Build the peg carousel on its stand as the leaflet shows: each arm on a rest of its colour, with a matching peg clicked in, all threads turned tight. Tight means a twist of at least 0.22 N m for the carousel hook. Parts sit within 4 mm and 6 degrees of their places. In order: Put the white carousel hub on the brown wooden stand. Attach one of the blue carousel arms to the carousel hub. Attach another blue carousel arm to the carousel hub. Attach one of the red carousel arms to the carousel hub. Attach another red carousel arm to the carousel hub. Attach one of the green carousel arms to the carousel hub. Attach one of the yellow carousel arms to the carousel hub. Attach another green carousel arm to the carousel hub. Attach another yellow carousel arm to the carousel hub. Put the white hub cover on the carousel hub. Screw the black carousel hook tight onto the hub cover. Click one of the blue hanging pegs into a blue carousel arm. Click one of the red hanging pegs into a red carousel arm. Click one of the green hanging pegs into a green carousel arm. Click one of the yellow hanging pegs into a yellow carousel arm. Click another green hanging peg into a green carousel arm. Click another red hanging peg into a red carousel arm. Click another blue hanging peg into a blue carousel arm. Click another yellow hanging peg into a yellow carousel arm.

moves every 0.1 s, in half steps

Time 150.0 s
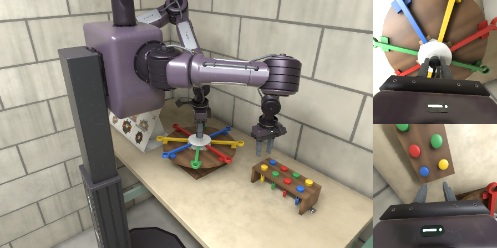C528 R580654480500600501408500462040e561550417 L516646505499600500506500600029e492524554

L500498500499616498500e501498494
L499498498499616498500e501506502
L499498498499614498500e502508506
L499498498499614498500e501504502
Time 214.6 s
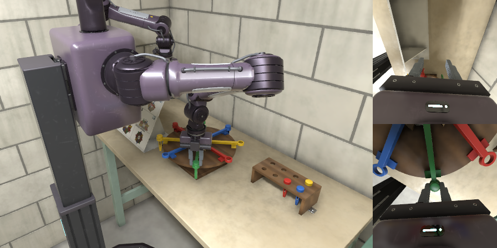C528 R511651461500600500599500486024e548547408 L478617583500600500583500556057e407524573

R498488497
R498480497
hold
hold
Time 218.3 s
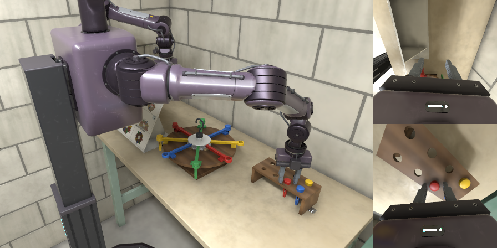C528 R594661446499600500599501487040e548553401 L478616583500600500583500556057e407524573

R497498499
hold
hold
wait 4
R496496498
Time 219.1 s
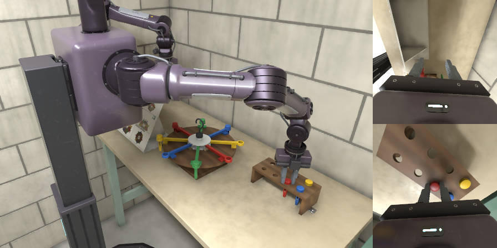C528 R594661446499600500599501487024e548553401 L478616583500600500583500556057e407524573

hold
R497496499
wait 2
R496474498
R496450498
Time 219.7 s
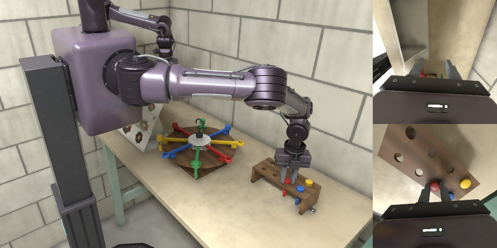C528 R594660446499600500599501487024e548552400 L478617583500600500583500556057e407524573

R499424498
R497408499e496456488
R486408505e495454489
R467420513
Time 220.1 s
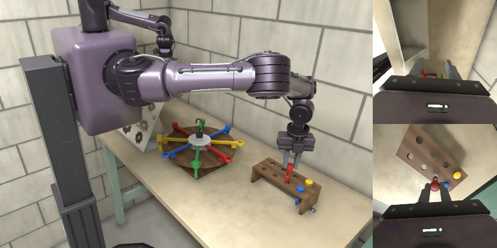C528 R593642447500600500599500487024e547542395 L478616583500600500583500556057e407524573

R439438528
R413454540500500500500
R397468544
R394478547e500490507
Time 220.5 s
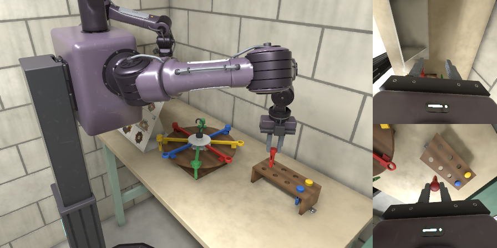C528 R576631455500600500599500487024e545538391 L478616583500600500583500556057e407524573

R392486548e503490522
R393488549e504490531
R401492546e504482541
R411498540e503482544
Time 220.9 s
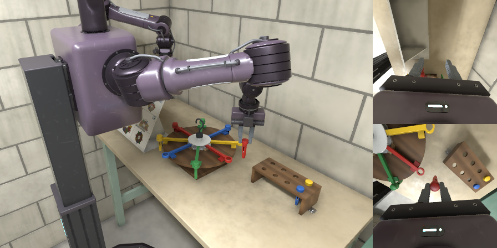C528 R553629466500600500599500487024e546535396 L478616583500600500583500556057e407524573

R433506527
R458512517
R480512506
R494508499
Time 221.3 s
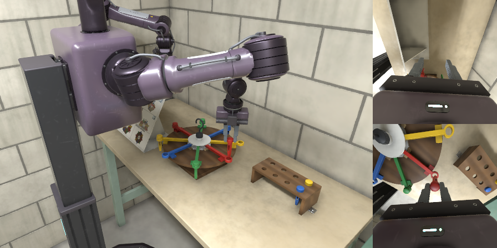C528 R543632470500600500599500487024e546535401 L478617583500600500583500556057e407524573

R501504497
hold
R499498498
hold
hold
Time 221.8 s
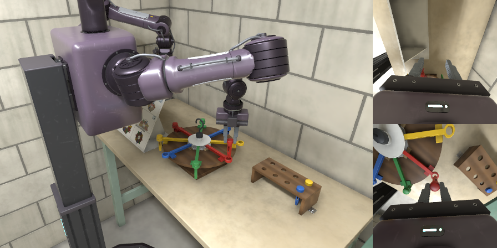C528 R543633470500600500599500487024e547536401 L478616583500600500583500556057e407524573

hold
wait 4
R499506496498502501500
R498516497498504501500
R499528498
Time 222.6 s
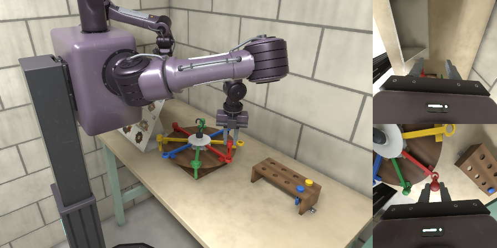C528 R543636470499600499599501485024e547537402 L478616583500600500583500556057e407524573

R499538498
R499552498
R498562497
R499554496e504524519
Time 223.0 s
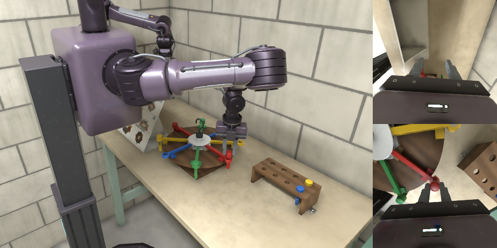C528 R543648470499600499599501485024e548543405 L478617583500600500583500556057e407524573

R499536498
R499526498
R498522497
R498522497
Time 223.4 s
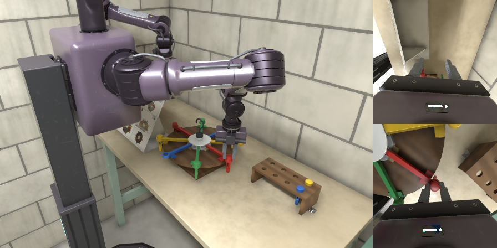C528 R544651470500600500599500485024e548544407 L477616582500600500583500556057e407524573

R498520497499500503500
R498510497
R497500495
R495490493
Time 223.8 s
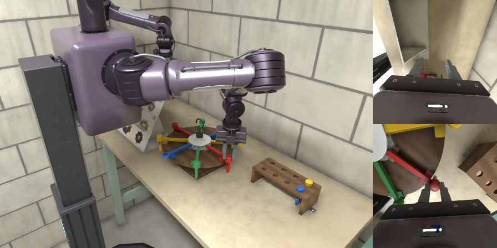C528 R544651470499600499599501485024e548545406 L478617583500600500583500556057e407524573

R494484492
R494484495
hold
hold
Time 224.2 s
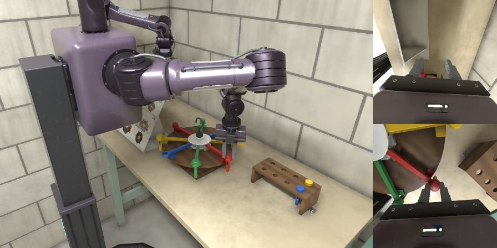C528 R543650470499600499599501485024e548544406 L477616583500600500583500556057e407524573

hold
R499504496
R499510496501500502516
hold
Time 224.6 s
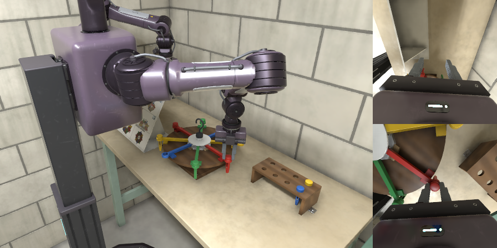C528 R543651470499600500599501485024e548545405 L478616583500600500583500556057e407524573

hold
hold
hold
hold
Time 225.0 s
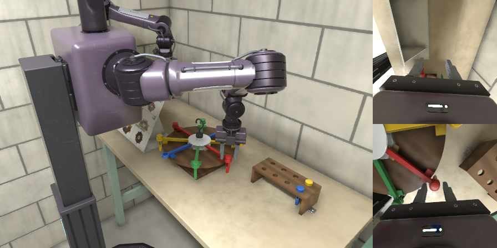C528 R543651469498600500599501485040e548545405 L478616583500600500583500556057e407524573

R499494498
R499476498
R505458494
R530456480e495474479
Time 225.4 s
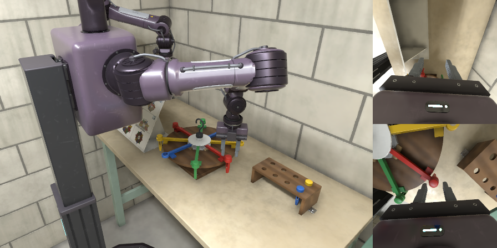C528 R544646469498600500599501485040e548543404 L478617583500600500583500556057e407524573

R558464465
R582480451
R597498443499498498500
R602508440
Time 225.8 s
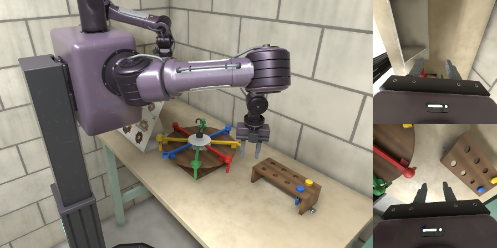C528 R563643458499600499599501486040e546540395 L478616583500600500583500556057e407524573

R600514441e498504487
R598516442502500499500e500514493
R598516442e502526496
R596518441501498497500e505530507
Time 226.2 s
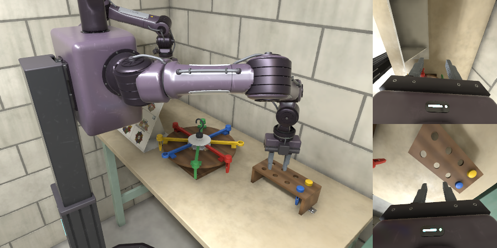C528 R586647446499600500599501486040e546543392 L478616583500600500583500556057e407524573

R594522445e508530522
R579524453e508530529
R560528464e509526535
R532534480
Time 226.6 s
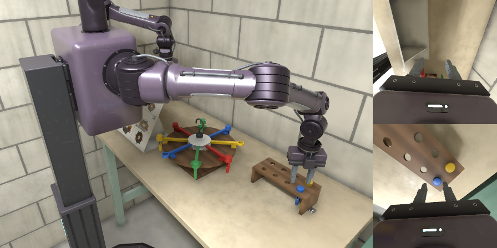C528 R602654436499600500599501487040e547549396 L478616583500600500583500556057e407524573

R511538495
R499536498
R497522499499500498460
R497510499
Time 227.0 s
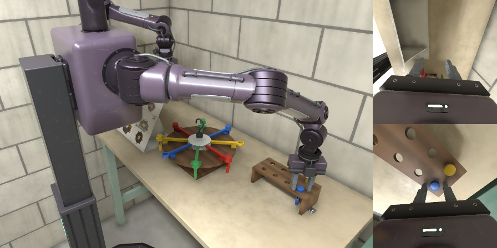C528 R602661436500600499599500487040e548554399 L478616583500600500583500556057e407524573

R497502499502500499500
hold
hold
hold
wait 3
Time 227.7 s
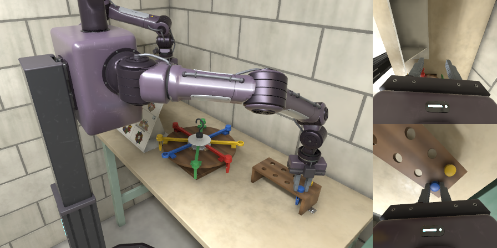C528 R602661436500600500599500487024e548554399 L478616583500600500583500556057e407524573

hold
hold
R496496501
hold
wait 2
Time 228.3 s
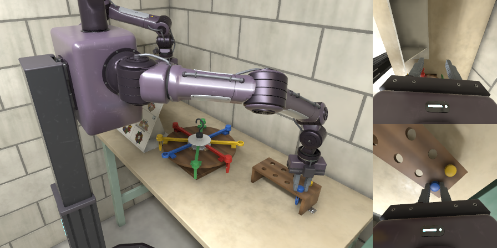C528 R602661436500600500599500487024e548554399 L478616583500600500583500556057e407524573

R499472498
R499444498
R496420498
R492410498
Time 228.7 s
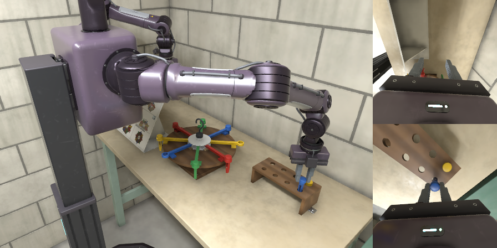C528 R602649436500600501599500487024e547549395 L478616583500600500583500556057e407524573

R484422501498494501500
R468444510498488501500
R437462521500478500500e491474477
R407470530500466500500
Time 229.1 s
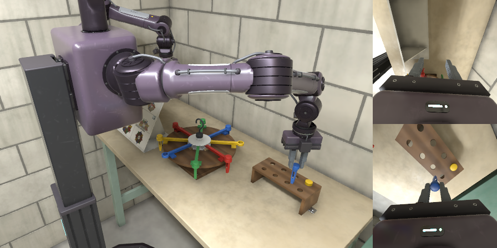C528 R592638440501600500600499500024e545542389 L478617583500600500583500556057e407524573

R388474535500460500500
R381478538500456500500
R377480541499456503500
R380482541499456503500e500486507
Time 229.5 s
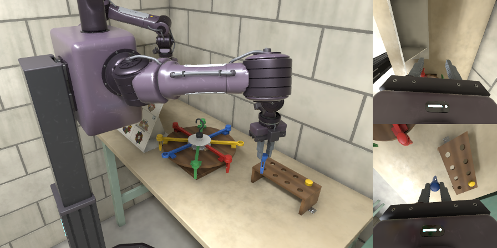C528 R567633448501600500595499533024e543540383 L478616583500600500583500556057e407524573

R380482541498456501500e504484517
R377482541500456500500e506484523
R379482540501456502500
R379482540499454503500
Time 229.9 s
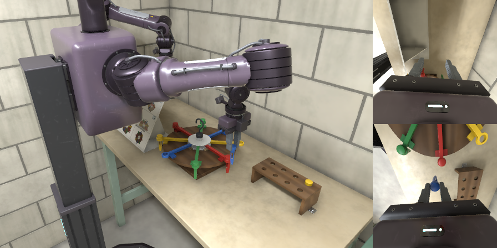C528 R541630458501600500578499562024e543536387 L478616583500600500583500556057e407524573

R379484540499454503500
R379484542501456502500
R379482542501456502500e508480589
R379482540500456500500e498460606
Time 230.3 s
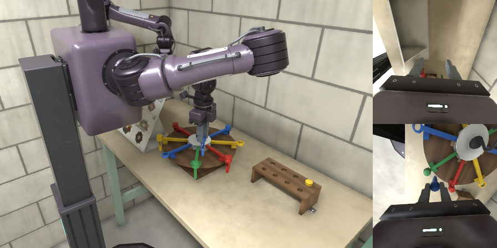C528 R514627467500600500552500585024e546532403 L478616583500600500583500556057e407524573

R379486540500456500500e485454619
R379490540501456502500e478470620
R387500537499458503500e472492619
R401512532501462502500e467506610
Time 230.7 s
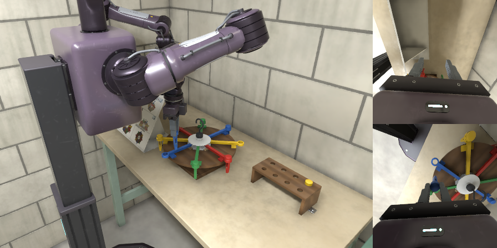C528 R489626476500600499522500598024e541525430 L477617583500600500583500556057e407524573

R430524522501474502500
R462530509501486502500
R487524502
R498512497
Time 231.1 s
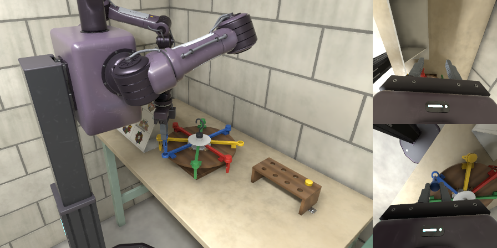C528 R481632478500600500513500599024e537529443 L478617583500600500583500556057e407524573

R501504497
R499500498
hold
hold
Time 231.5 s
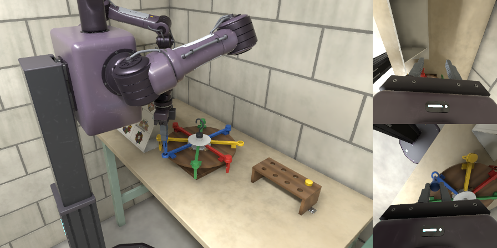C528 R481633478500600500513500599024e537530443 L478617583500600500583500556057e407524573

hold
hold
hold
hold
R499498496
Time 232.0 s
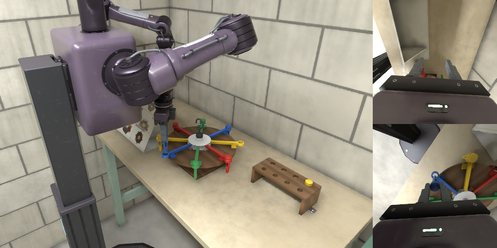C528 R482633478500600500513500599024e537530443 L478616583500600500583500556057e407524573

R501498494
hold
hold
hold
hold
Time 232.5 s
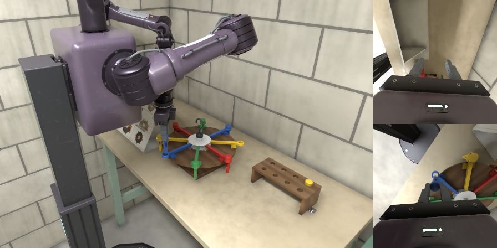C528 R482633478500600500513500599024e537530443 L478617583500600500583500556057e407524573

hold
hold
R496502501499496498500
R494508502
R496518501502498499500
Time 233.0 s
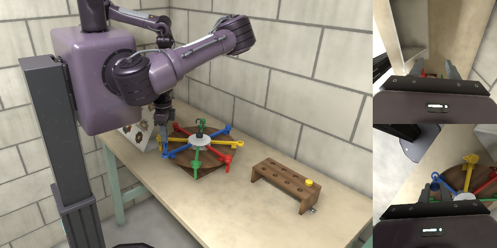C528 R481634479500600499511500599024e536530445 L478617583500600500583500556057e407524573

R497526499
R501538497
R501548497
R498550497
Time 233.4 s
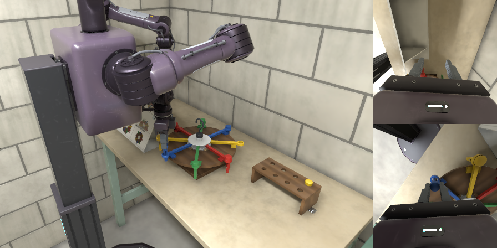C528 R481644479500600500511500599024e536536448 L478617583500600500583500556057e407524573

R498546497
R498536497
R501526497e499516506
R501520497e496506508
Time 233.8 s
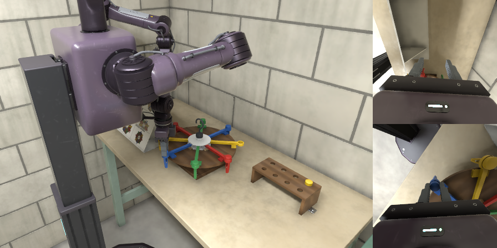C528 R481651479500600500511500599024e536542450 L478616583500600500583500556057e407524573

R501520497e496510508
R499522496e501520502
R499518496e499516503
R499506496498500501500e502508499
